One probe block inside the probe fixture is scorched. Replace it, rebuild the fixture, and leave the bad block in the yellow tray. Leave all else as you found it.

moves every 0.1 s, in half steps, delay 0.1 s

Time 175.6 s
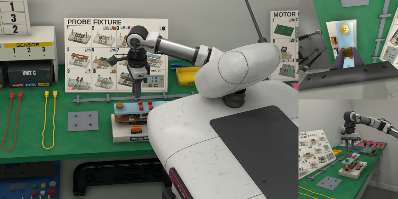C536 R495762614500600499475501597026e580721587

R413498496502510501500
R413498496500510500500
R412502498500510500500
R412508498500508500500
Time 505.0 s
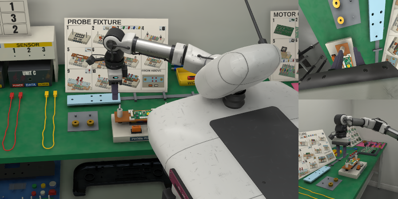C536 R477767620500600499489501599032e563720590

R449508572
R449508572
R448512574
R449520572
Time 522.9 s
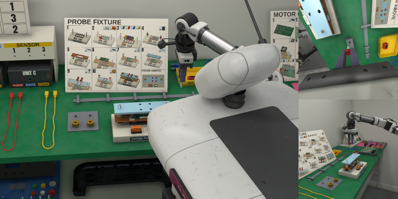C536 R539759636500600500489500599015e601721574

R422490459
R422494459
R420498458
R418500457
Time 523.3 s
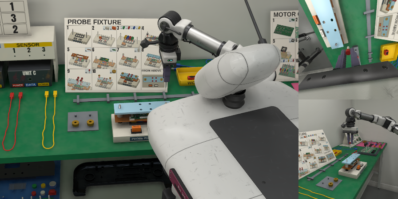C536 R523755628500600500489500599015e595717577

R420502458
R425506461
R442520472
R464530483
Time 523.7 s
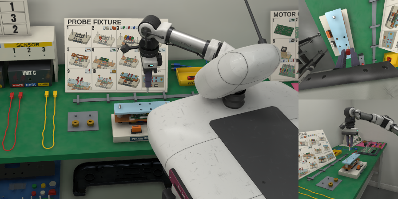C536 R506756619500600500489500599015e586715581

R484532492
R495528497
R500522500
R502516501
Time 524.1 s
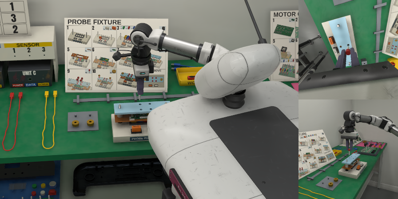C536 R501762617500600499489501599015e584717583

R502508501
hold
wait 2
R502502501
R503506499
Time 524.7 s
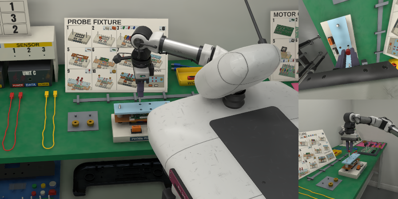C536 R501764617500600499489501599015e584718583

R503506499
R502506501
R500506500
R500506500
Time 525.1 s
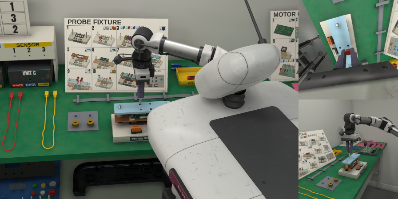C536 R502765617500600499489501599015e585719583

R500506500
R500508500
R500508500
R500506500
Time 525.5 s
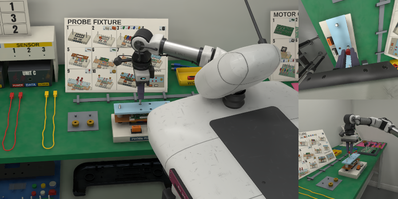C536 R502767617500600499489501599015e585719583

R500508500
R500510500
R498512499
R498512499
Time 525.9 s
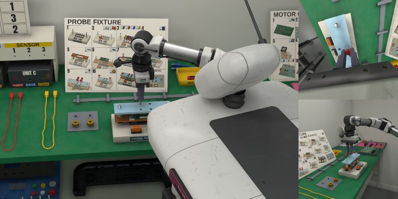C536 R502769617500600499489500599015e585720584

R500512500
R500512500
R500510500
R500510500
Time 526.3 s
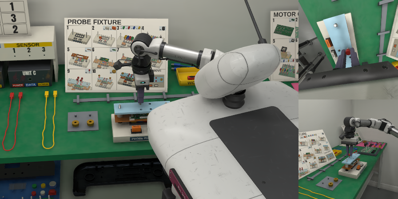C536 R502771617500600499489501599015e586721584

R502510501
R502512501
R500510500
R500508500
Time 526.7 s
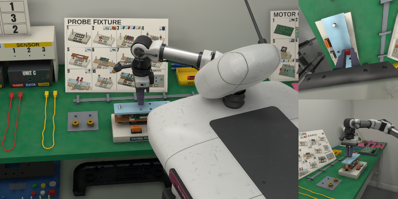C536 R502774617500600499489501599015e586722584

R500506500
R500504500
R500504500
hold
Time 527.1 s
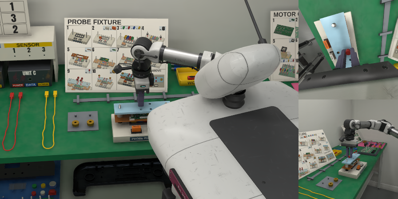C536 R502775617500600500489500599015e586723585

hold
R500502500500500500515
R500502500500500500507
hold
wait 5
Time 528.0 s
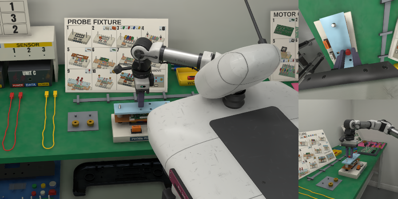C536 R502775617500600500489500599022e586723585

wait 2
R500494500
R500486500
R500478500
R502474501
R513468506
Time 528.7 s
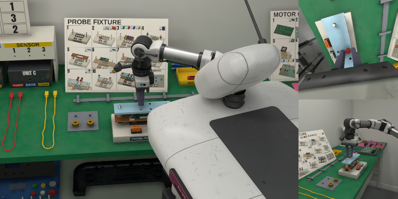C536 R502772617500600500489500599022e586722584

R529468513
R549480523
R568492530500500500504
R578500533
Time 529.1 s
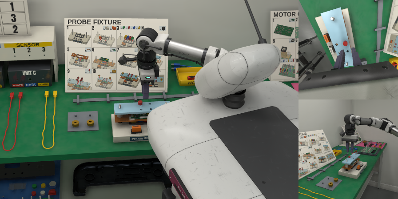C536 R508767620500600500489500599022e589720582

R582500534
R581500536
R580500537
R581500536
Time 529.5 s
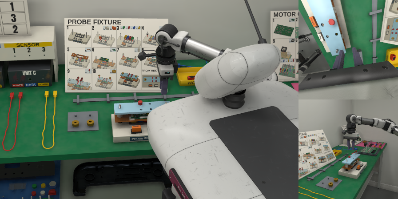C536 R525766627499600500489500599026e599722577

R585500533
R583504532
R579512532
R568532527
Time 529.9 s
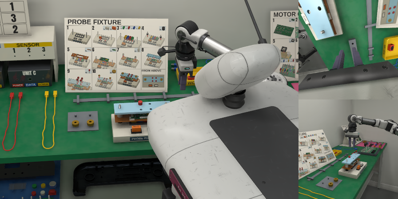C536 R543767635499600500489500599026e606725572

R554550523
R533558515
R515554507
R504544500
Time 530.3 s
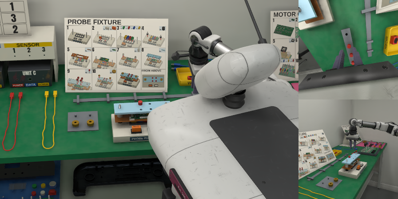C536 R554776640499600499489500599026e611730570

R502532501
R502522501
R500516500
hold
